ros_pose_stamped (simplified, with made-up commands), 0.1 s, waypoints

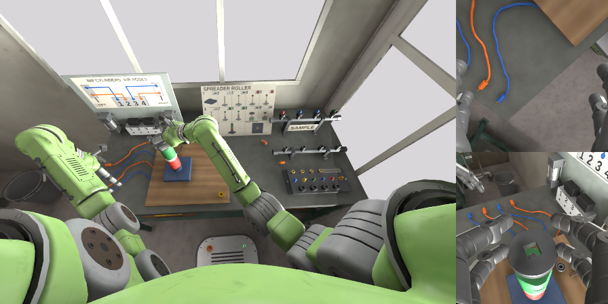R 517 249 323, 34 81 -47, 92 -39 0, 37, tips 19 -26 147, 18 27 147, -18 33 147, -18 -33 147. L 407 472 221, 4 -5 -100, -75 -66 0, 126, tips 18 74 147, 18 -74 147, -18 -74 147, -18 74 147. Base. Camera 102 -2 837, 53 -4 -85, -7 -100 0
right_pose: {position: {x: 0.5167, y: 0.2486, z: 0.3228}, orientation: {x: -0.716, y: -0.473, z: -0.427, w: 0.284}}
right_gripper: {position: 0.0372}
right_thumb: {thumb_x: 0.0188, thumb_y: -0.0263, thumb_z: 0.1466}
right_index: {index_x: 0.0184, index_y: 0.0268, index_z: 0.1468}
right_middle: {middle_x: -0.0184, middle_y: 0.0334, middle_z: 0.1473}
right_ring: {ring_x: -0.0184, ring_y: -0.0334, ring_z: 0.1474}
left_pose: {position: {x: 0.4066, y: 0.4720, z: 0.2214}, orientation: {x: 0.910, y: -0.413, z: 0.029, w: 0.013}}
left_gripper: {position: 0.1261}
left_thumb: {thumb_x: 0.0184, thumb_y: 0.0740, thumb_z: 0.1466}
left_index: {index_x: 0.0184, index_y: -0.0741, index_z: 0.1465}
left_middle: {middle_x: -0.0184, middle_y: -0.0741, middle_z: 0.1465}
left_ring: {ring_x: -0.0184, ring_y: 0.0741, ring_z: 0.1465}
base: {forward: 0.0000, left: 0.0000, turn_left: 0.000}

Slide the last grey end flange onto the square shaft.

right_pose: {position: {x: 0.5160, y: 0.2471, z: 0.2863}, orientation: {x: -0.716, y: -0.473, z: -0.427, w: 0.284}}
right_gripper: {position: 0.0370}
right_thumb: {thumb_x: 0.0187, thumb_y: -0.0266, thumb_z: 0.1466}
right_index: {index_x: 0.0184, index_y: 0.0265, index_z: 0.1463}
right_middle: {middle_x: -0.0184, middle_y: -0.0081, middle_z: 0.1308}
right_ring: {ring_x: -0.0184, ring_y: 0.0081, ring_z: 0.1309}
left_pose: {position: {x: 0.4060, y: 0.4711, z: 0.2221}, orientation: {x: 0.910, y: -0.413, z: 0.029, w: 0.013}}
